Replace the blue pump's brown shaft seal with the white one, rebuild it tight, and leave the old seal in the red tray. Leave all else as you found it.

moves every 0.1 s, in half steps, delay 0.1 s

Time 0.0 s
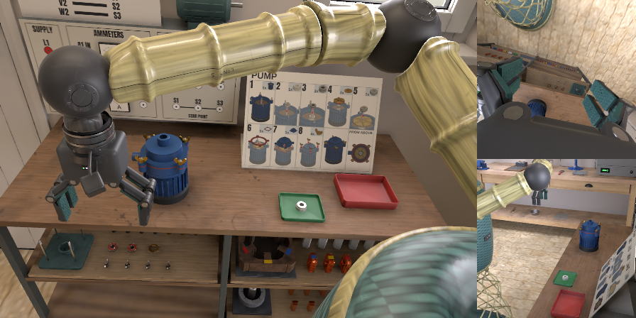C538 R458610344500600500400500499112e571543387

hold
B502500506
B507500521
B513500538
R497502501 B517501550
B518501555
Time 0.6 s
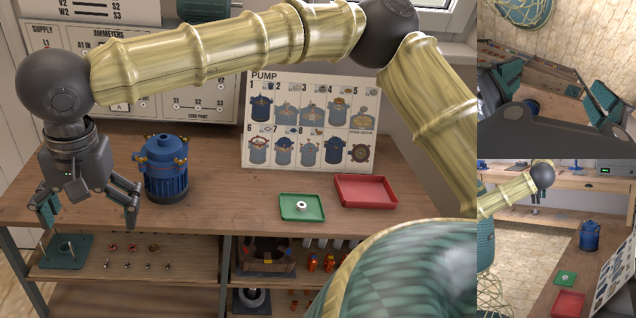C538 R452610340500600500400500491112e563543390

B516501549
B511501536
B506500517
R503498500
hold
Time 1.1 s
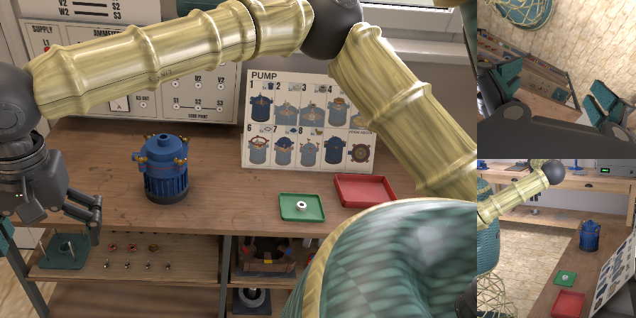C538 R442610330500600500402500478112e543543395

hold
hold
hold
R500500500
hold
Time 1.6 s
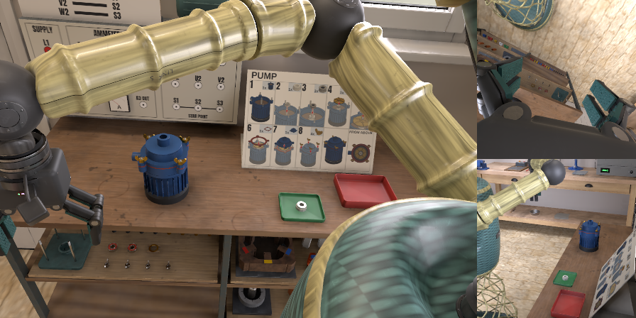C538 R442610331500600500402500478112e544543396

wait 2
B500500501
B502500510
B505500526
B508500542
R497502497 B509500551
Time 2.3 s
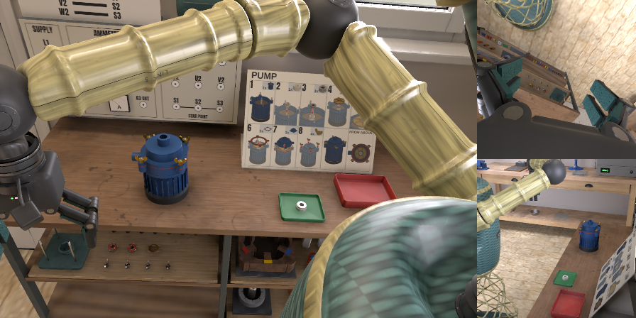C538 R440610327500600500403500475112e539543396

B509500550
B507500540
R501498502 B504500522
hold
R502498503
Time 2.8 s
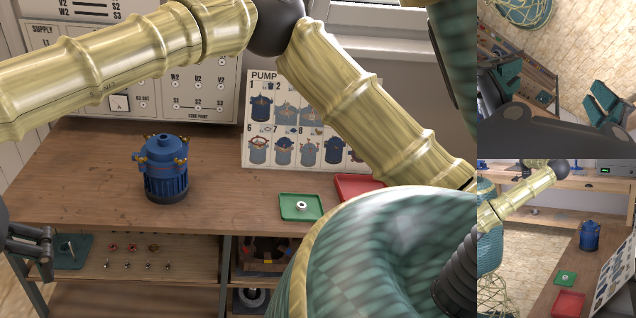C538 R432610312500600500408500461112e519543394

hold
hold
hold
hold
R504484517500500500460
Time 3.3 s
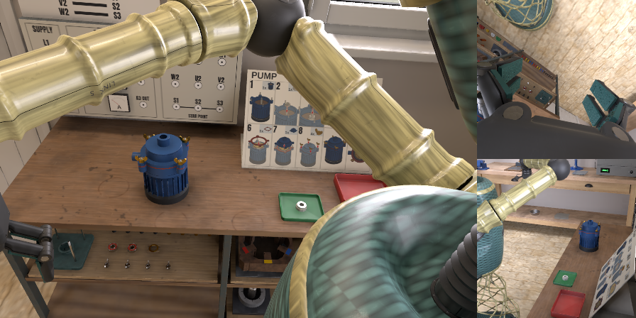C538 R432610312500600500408500461112e519544395

R506470540500500500460
R511468573503502501460
R516476598504502502460
R518482614504502502460
R519488620503502501471
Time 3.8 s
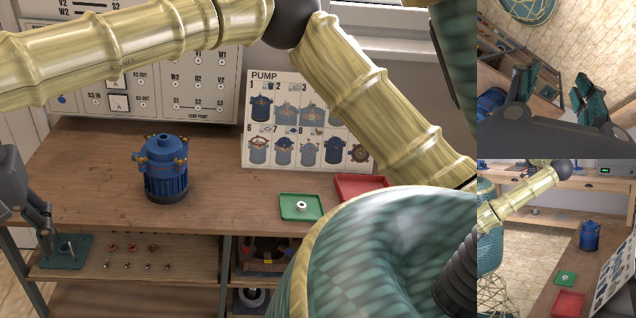C538 R434604327499600502408500461055e528542402

R518494618503502501500
R518496618504502499500
R518498618506504501500
R518500618
R518502618503502501500
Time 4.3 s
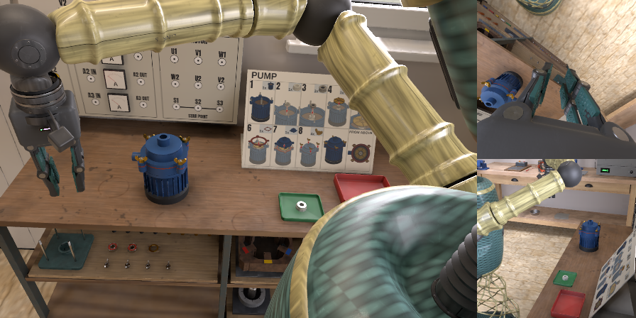C538 R439602359498600504407500463026e545545416

R518504618506502501500
R518508618506502501500
R517508617506502501500
R518510618
R518512618506502501500
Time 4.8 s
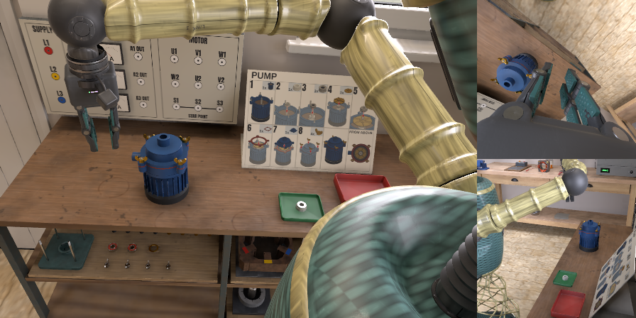C538 R444604392497600507406500465026e560549426

R517514617506504501500
R519518616
R517522617504502502500
R517526617506502501500
R519534608506502501500
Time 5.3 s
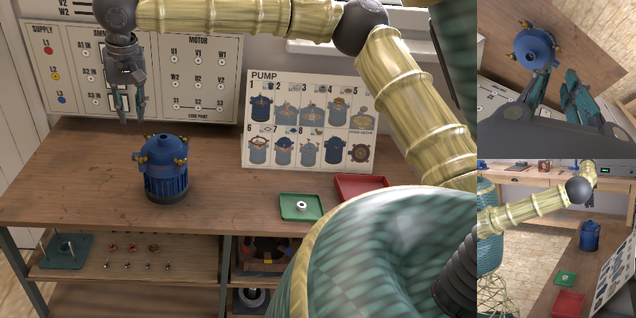C538 R449608425496599510406500467026e571555432

R514540595504502502500
R509542566503502501500
R504536538
R501522512503500501500
hold
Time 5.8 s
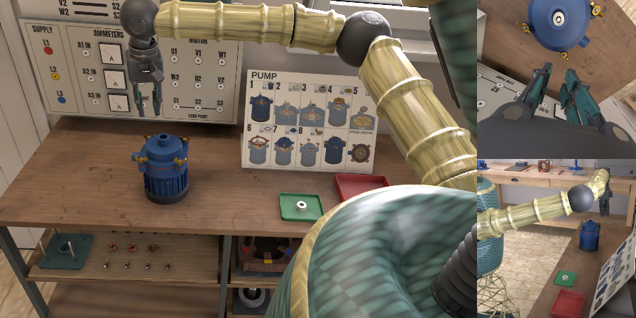C538 R452618447496599512405500469026e575562435

hold
hold
hold
R499500498
R498500497
R496500498
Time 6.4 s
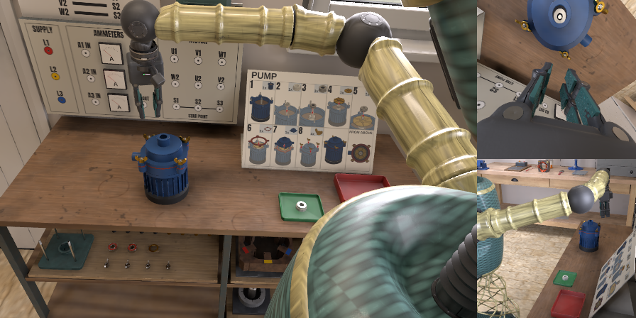C538 R452619447496599513405500469026e575562436

hold
hold
hold
R496516505
R494536512500498500500
R494550512
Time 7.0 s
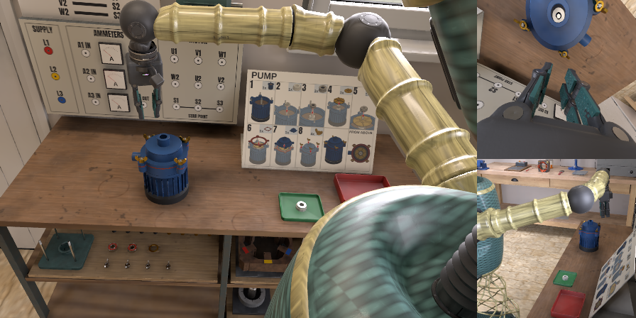C538 R451620447496599513405500469026e574563436

R496550508500498500500
R498540504
R500528500
R504514495e506516505
R505504487e508510504
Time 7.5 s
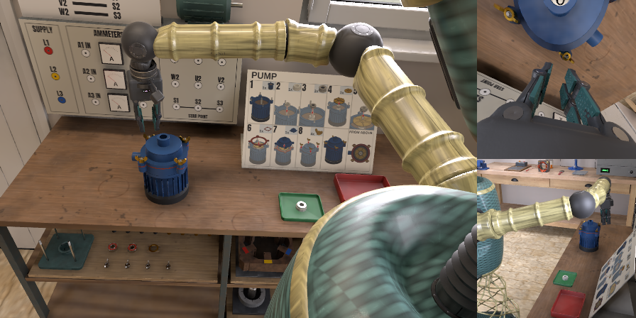C538 R450632449496599513406500467026e573568437

R511500466e511496502
R512498453
R504498485
R493498525
R477502526
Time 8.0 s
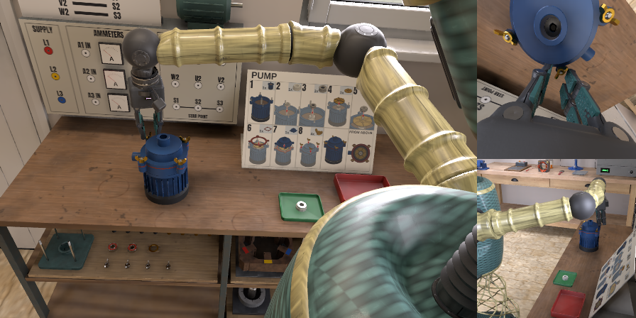C538 R452632443495599514406500467026e575569438

R465502502
R456496482
R460496477
R493498500
R530500526
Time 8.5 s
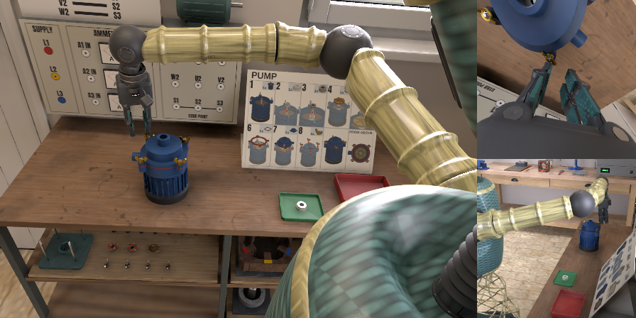C538 R444632444496599513406500467027e567569435

R544498525
R537498504
R521500471
R513500455
R505500487
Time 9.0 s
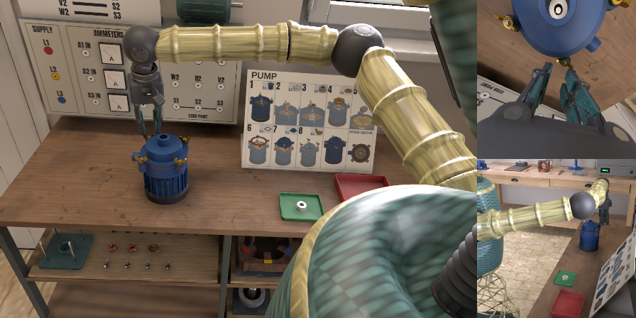C538 R452632446495599513406500467026e575568437

R494500526
R476502526
R463500503
R456498482
R461498478
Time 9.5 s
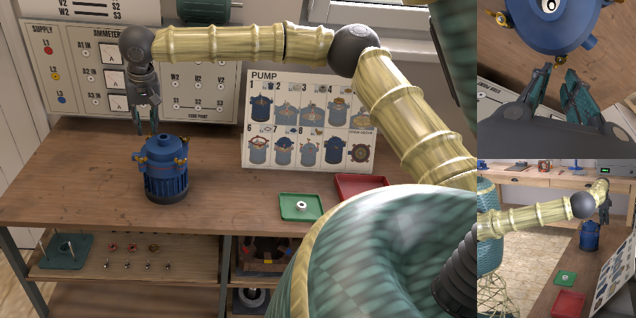C538 R448633446496599513406500467027e571569436

R493500500
R530500526
R544498525e546506514
R535498505
R520500469
